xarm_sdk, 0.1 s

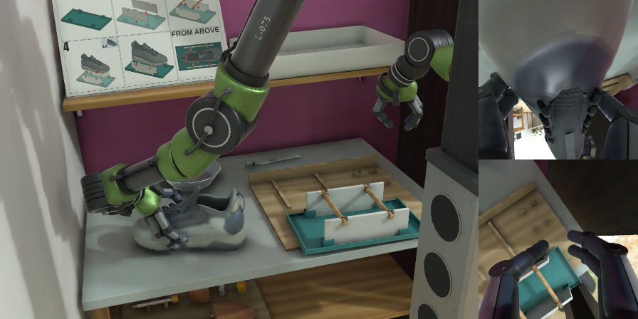R 441 -129 985, 32 -31 -90, -51 -85 11, 26, tips 0 -22 145, 12 21 147, -12 21 146. L 423 429 813, 5 -64 -77, 91 -29 30, 83, tips 0 46 145, 12 -60 147, -12 -48 147. Base. Camera -628 509 1458, 89 -19 -42, -23 -97 -5
right.set_servo_cartesian([440.9, -128.5, 985.0, 172.8, -25.5, -27.9])
right.set_gripper_position(172)
right.move_thumb(0.0, -21.9, 145.5)
right.move_index(11.5, 20.7, 146.6)
right.move_middle(-11.5, 20.7, 146.4)
left.set_servo_cartesian([422.7, 428.9, 813.4, 158.4, 34.2, 59.5])
left.set_gripper_position(558)
left.move_thumb(0.0, 46.3, 145.3)
left.move_index(11.5, -59.6, 147.1)
left.move_middle(-11.5, -47.6, 146.7)
base.move(0.0, 0.0, 0.0)

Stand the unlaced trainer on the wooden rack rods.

right.set_servo_cartesian([440.6, -128.9, 985.1, 172.9, -25.6, -27.9])
right.set_gripper_position(173)
right.move_thumb(0.0, -21.4, 145.4)
right.move_index(11.5, 20.6, 146.6)
right.move_middle(-11.5, 20.8, 146.3)
left.set_servo_cartesian([422.4, 427.7, 839.5, 157.4, 36.1, 58.9])
left.set_gripper_position(458)
left.move_thumb(0.0, 21.9, 142.3)
left.move_index(11.5, -37.7, 148.1)
left.move_middle(-11.5, -27.9, 145.5)
base.move(0.0, -0.1, 0.0)
